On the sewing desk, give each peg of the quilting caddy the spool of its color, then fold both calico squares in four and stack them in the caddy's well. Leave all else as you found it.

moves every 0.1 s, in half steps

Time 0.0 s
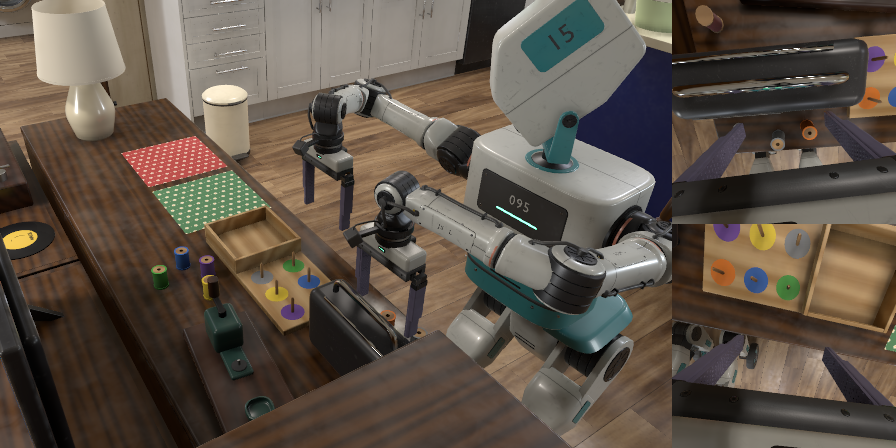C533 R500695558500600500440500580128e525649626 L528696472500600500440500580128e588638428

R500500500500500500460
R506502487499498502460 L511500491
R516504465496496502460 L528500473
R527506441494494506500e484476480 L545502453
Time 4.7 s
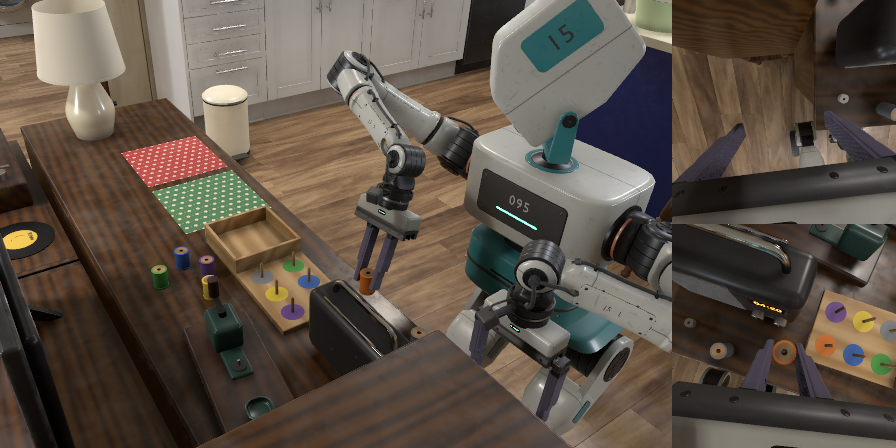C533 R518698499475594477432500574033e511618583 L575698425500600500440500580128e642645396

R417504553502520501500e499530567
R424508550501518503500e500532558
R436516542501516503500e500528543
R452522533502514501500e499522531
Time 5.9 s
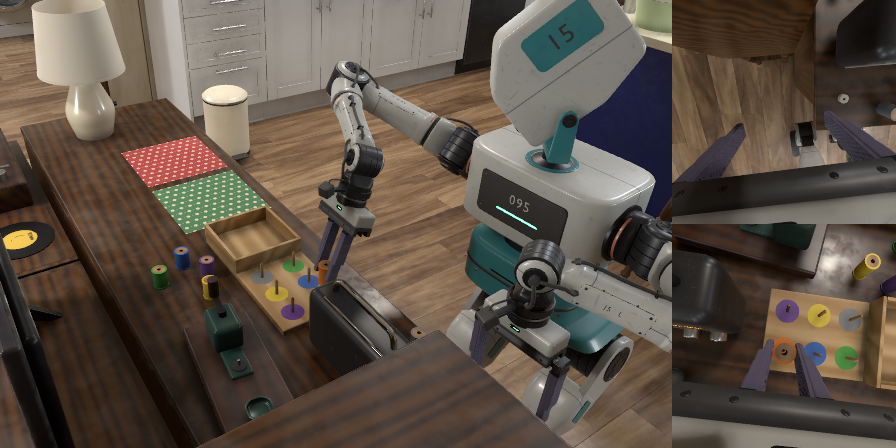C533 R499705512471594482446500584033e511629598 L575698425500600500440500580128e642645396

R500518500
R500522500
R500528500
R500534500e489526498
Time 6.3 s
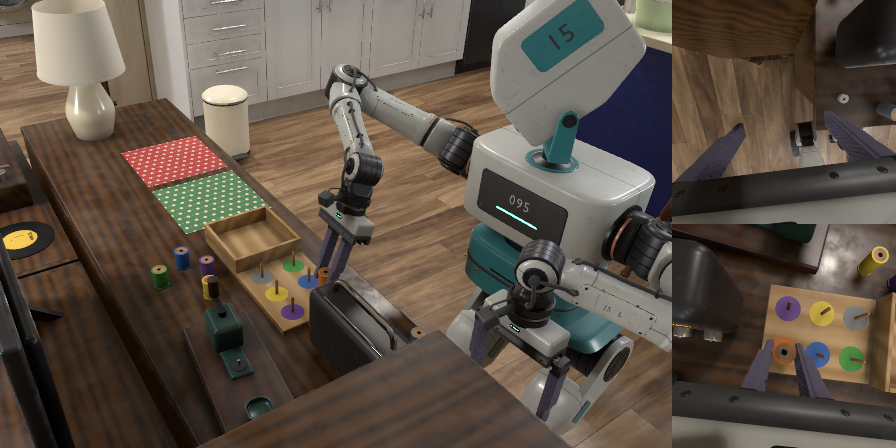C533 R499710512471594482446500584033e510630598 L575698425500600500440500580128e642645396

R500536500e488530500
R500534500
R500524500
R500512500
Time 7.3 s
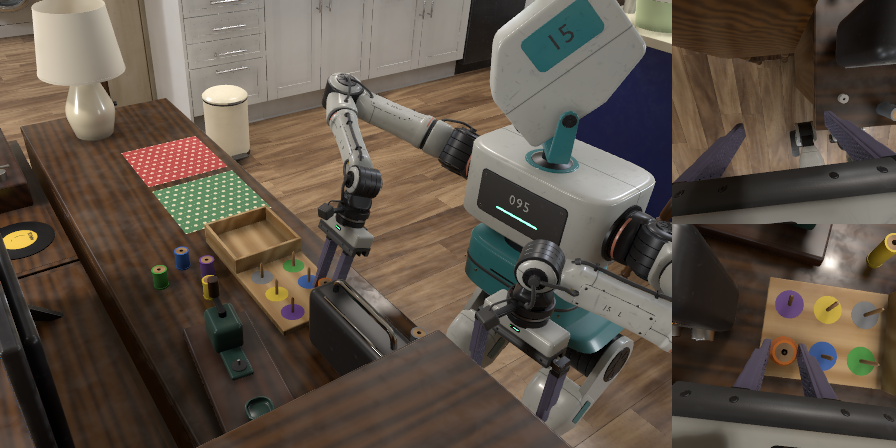C533 R499717512471594482446500584044e508635597 L575698425500600500440500580128e642645396

hold
hold
R500486500
R500464500
R487448501
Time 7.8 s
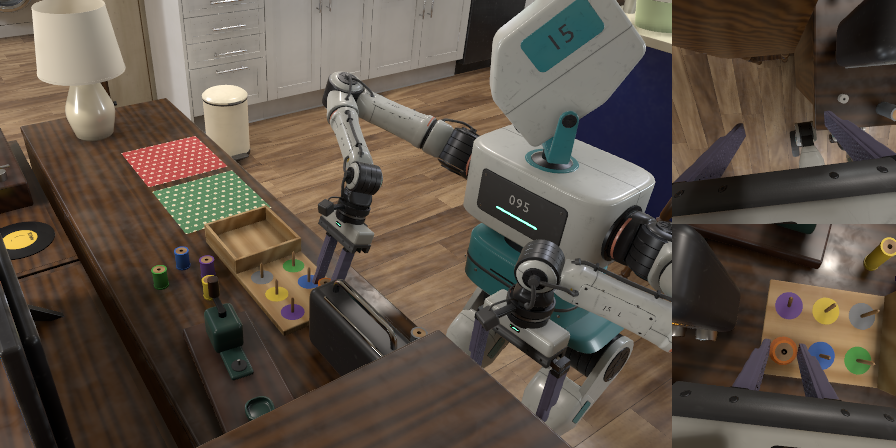C533 R499713512471594482446500584044e508634598 L575698425500600500440500580128e642645396

R466442504500504500500
R441452506500508500500
R416476507500508500500
R402494507500508500500e498502496
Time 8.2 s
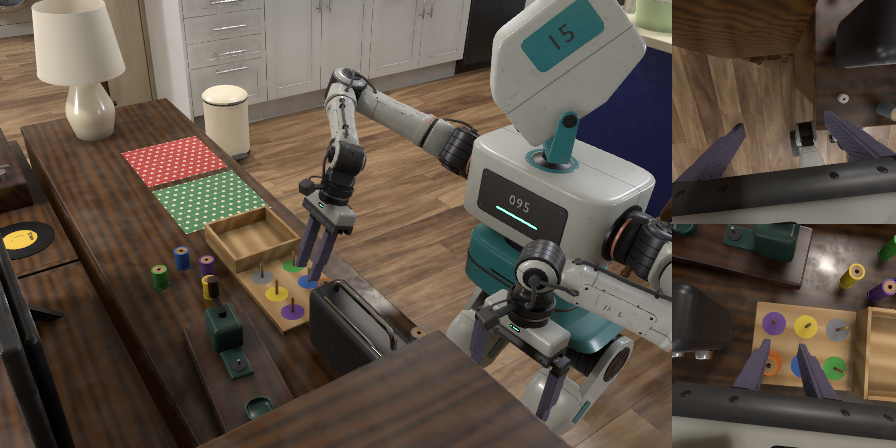C533 R487703513471594483450500587044e510634600 L575698425500600500440500580128e642645396

R396502508502510501500e495500489
R396500508501510503500e493502486
R397502511501508503500e490506482
R395500510499508502500e489504476
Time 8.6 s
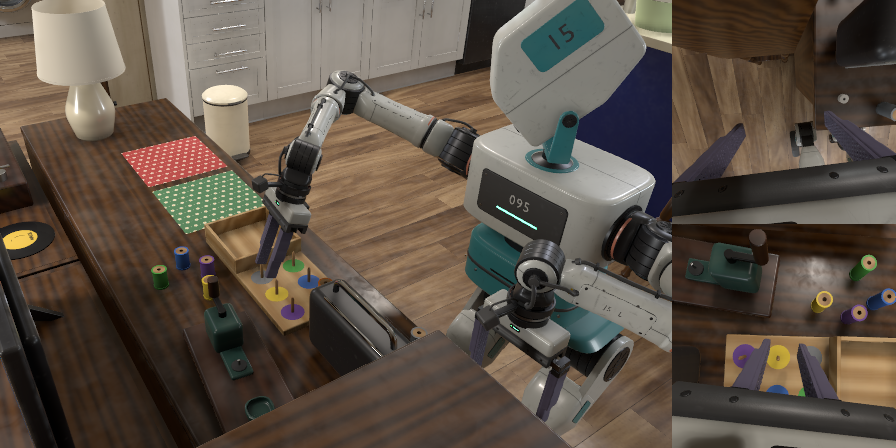C533 R464704515470594485456500590044e508634597 L575698425500600500440500580128e642645396

R396500508499510502500
R402506507501510503500
R409514507501508503500
R423520507499506502500
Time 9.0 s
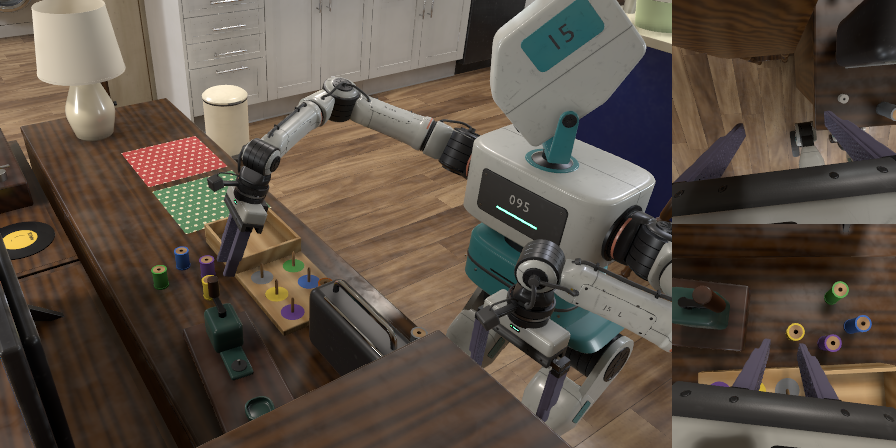C533 R443705517469594487462500592044e505636589 L575698425500600500440500580128e642645396

R442522505499506502500
R466518501
R486508500
hold
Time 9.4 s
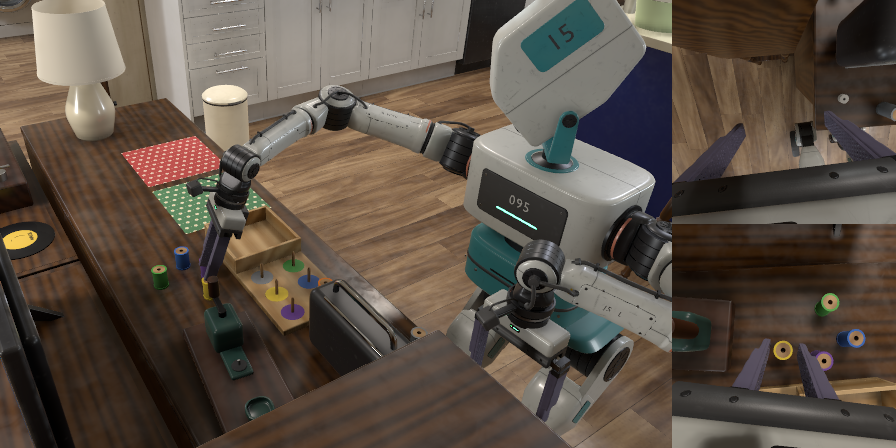C533 R434709518468594488464500593044e503639585 L575698425500600500440500580128e642645396

hold
hold
R500514500502500501512
R500530500
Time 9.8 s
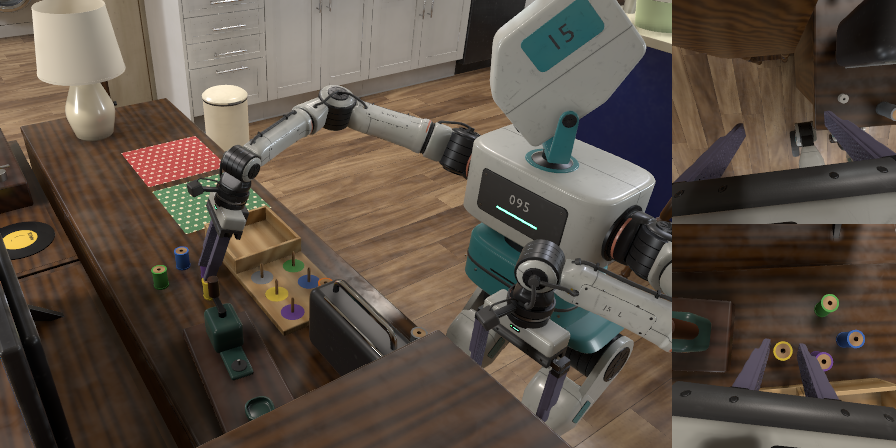C533 R434709518468594488464500593044e503639585 L575698425500600500440500580128e642645396

R501542498e498508496
R502544501
R500538500
R499530502
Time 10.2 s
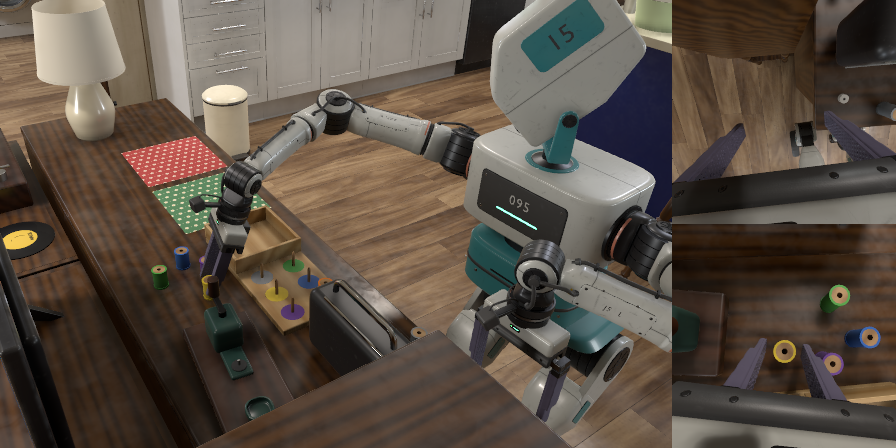C533 R434718518468594488464499593056e502641584 L575698425500600500440500580128e642645396

R500516500
hold
hold
R500500500
R500500500500502500471
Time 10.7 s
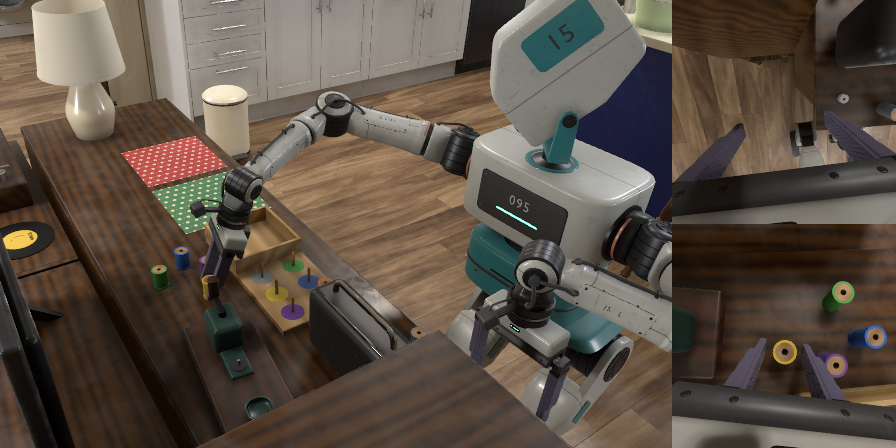C533 R434720518468594488464499593056e502642584 L575698425500600500440500580128e642645396

hold
hold
hold
hold
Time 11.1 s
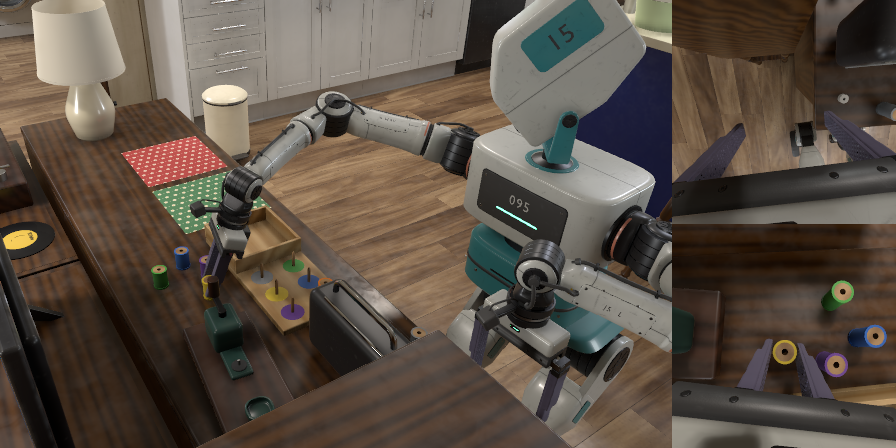C533 R434721518467594489465499594033e502642584 L575698425500600500440500580128e642645396

hold
R500496500
R500474500
R500446500
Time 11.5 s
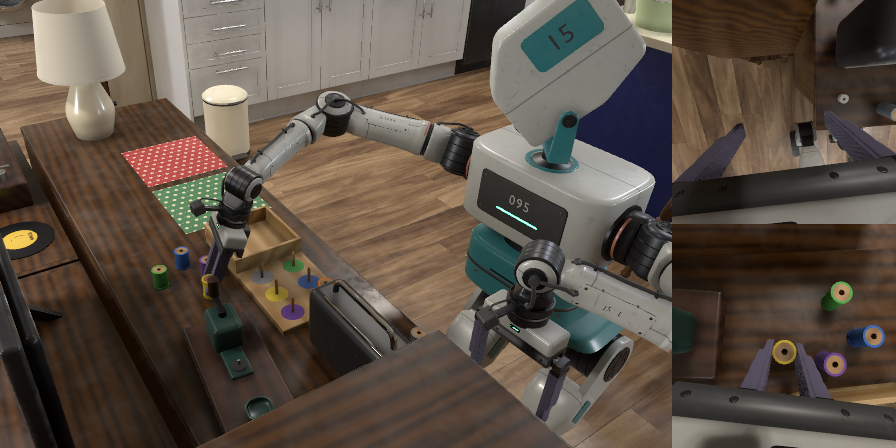C533 R434718518467594489465499594033e502641584 L575698425500600500440500580128e642645396

R503418499500498500500e508470505
R510406499500496500500e512462508
R545426496e515466524
R584458496501496498500e517478540
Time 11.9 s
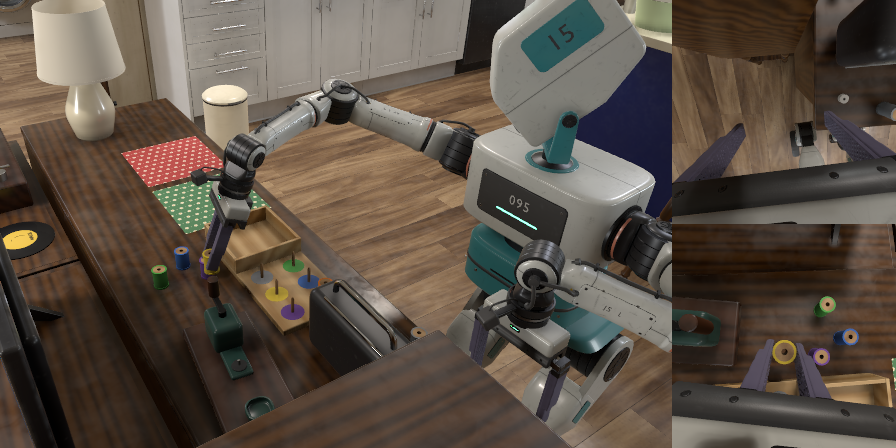C533 R439701518467594487463500593033e505635587 L575698425500600500440500580128e642645396

R604484494501494498500e518486545
R607498494e516494542
R600512494499496497500e513498535
R587520495499496497500
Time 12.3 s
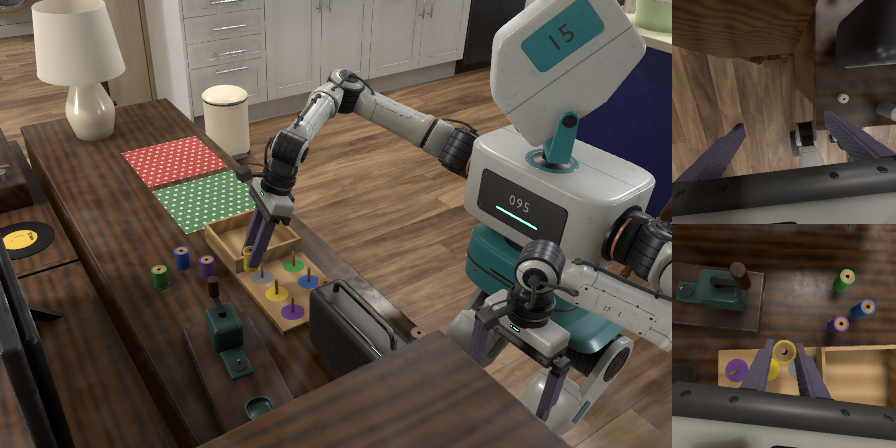C533 R461699516468594486460500592033e508633596 L575698425500600500440500580128e642645396

R567526496
R547526497501498498500
R526518498
hold
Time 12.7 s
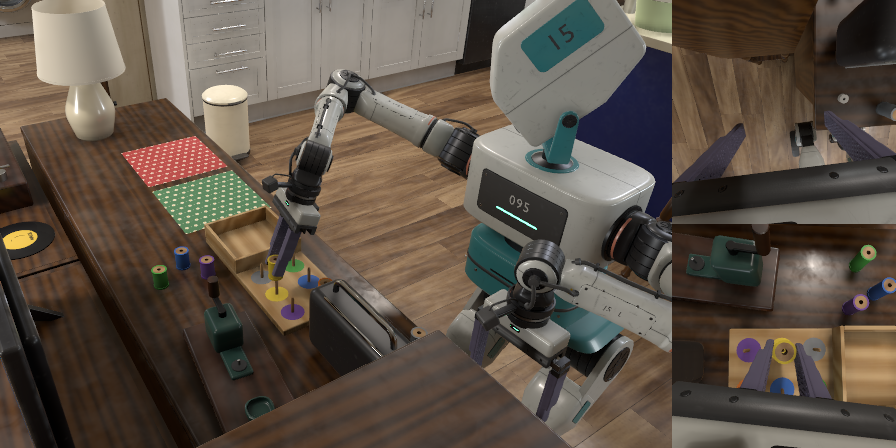C533 R472704516469594486459499591033e509634598 L575698425500600500440500580128e642645396

R500500500
hold
R499502502
R499508502
R500516500
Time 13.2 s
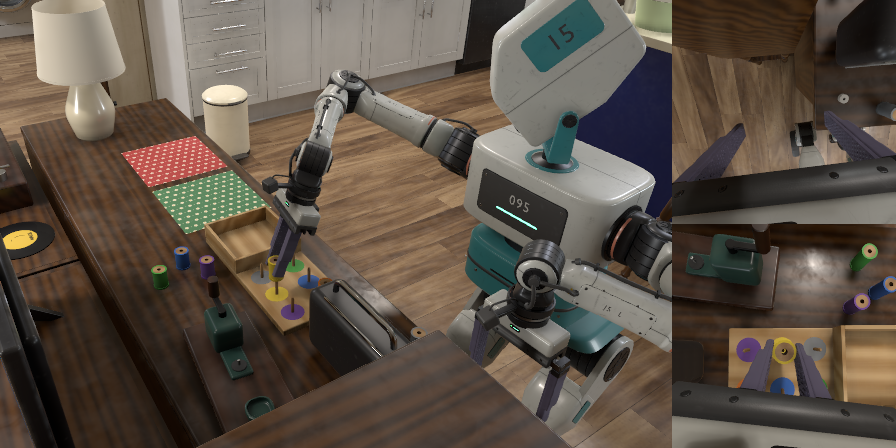C533 R471705516469594486459500591033e509634598 L575698425500600500440500580128e642645396

R500520500
R500524500
R500532500
R500536500
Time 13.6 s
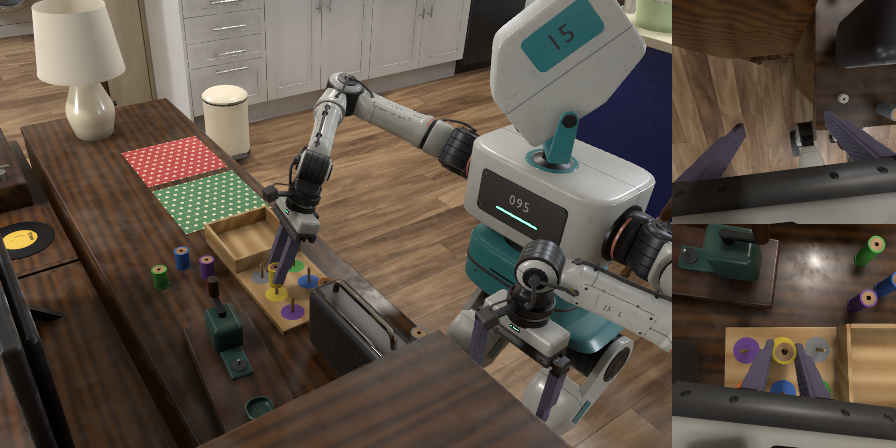C533 R471710516469594486459500591033e508636598 L575698425500600500440500580128e642645396

R500536500
R500530500
R500518500
hold
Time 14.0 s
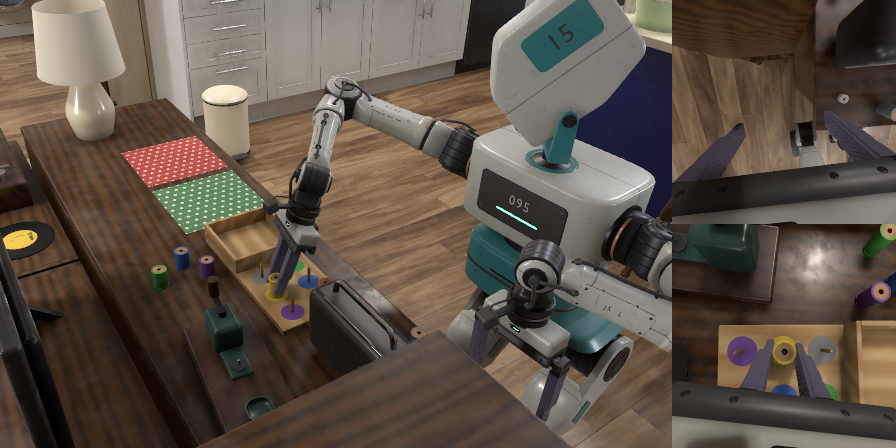C533 R471716516469594486459500591033e507638597 L575698425500600500440500580128e642645396

R500500500
hold
R500500500500500500511
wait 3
R500496500
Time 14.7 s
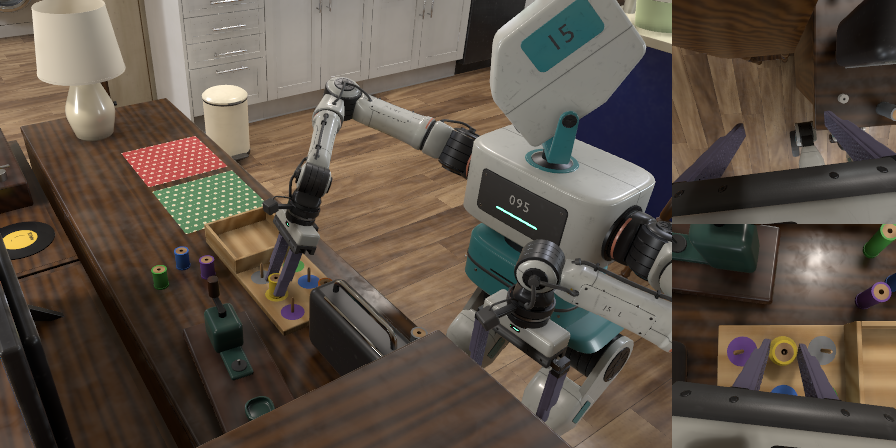C533 R471716516469594486459500591044e507638597 L575698425500600500440500580128e642645396

R500474500
R496450502
R475442512500504500500
R450448525500510500500
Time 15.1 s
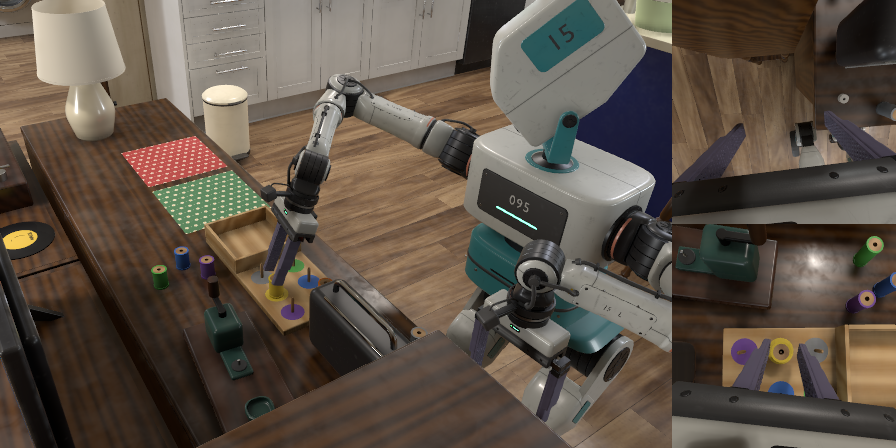C533 R469708517469594486460500591044e508636599 L575698425500600500440500580128e642645396

R424468536500512500500
R408490545500512500500
R402500551500512500500e498504499
R400502549499514502500
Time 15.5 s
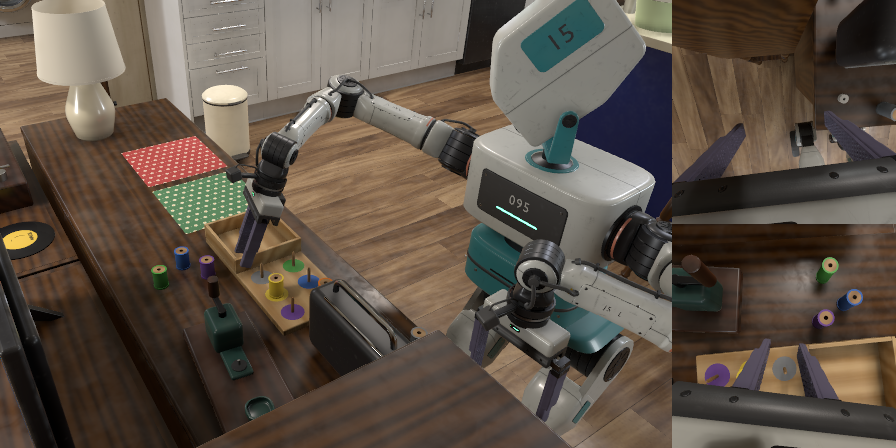C533 R451704526468594489468500595044e508637599 L575698425500600500440500580128e642645396

R405506546499512502500
R415516542502512501500
R433522533501510503500
R455522521501506503500
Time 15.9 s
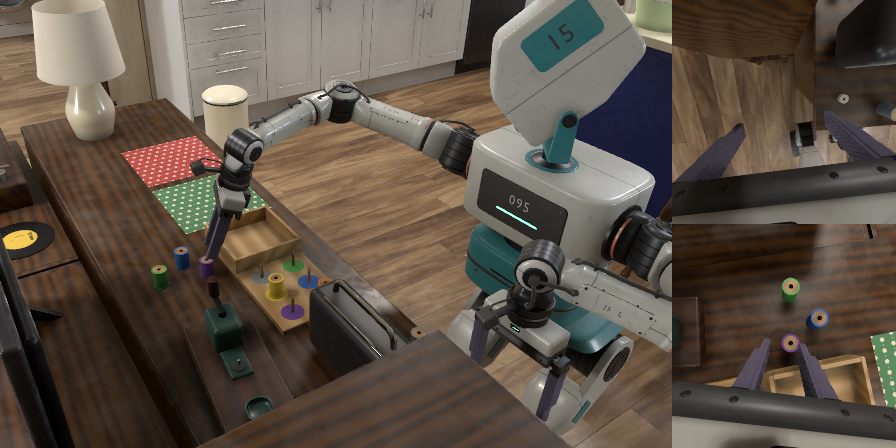C533 R434706535468594492476500597044e506640596 L575698425500600500440500580128e642645396

R478514512501504503500
R493504503
hold
R500500500500500500500
